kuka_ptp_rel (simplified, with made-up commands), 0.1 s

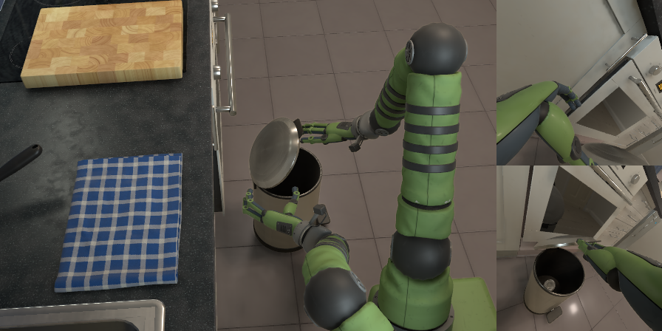R joints 108 6 16 134 -71 -29 30, 143 -687 433, 4 -4 -100, 69 -72 6, 31, tips 63 122 85, 28 163 111, 4 174 119. L joints -55 83 22 89 24 -63 39, 331 -549 466, 6 -96 -26, -100 -5 -2, 104, tips 15 19 143, 23 -100 144, 6 -100 144. Torso joints 14. Camera 427 351 1624, -2 -65 -76, -100 7 -2

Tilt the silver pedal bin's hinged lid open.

R: PTP_REL {A1 -1.47, A2 -0.08, A3 0.68, A4 0.04, A5 2.65, A6 -0.28, A7 -1.93}
R: GRIP(32.2)
L: GRIP(104.4)
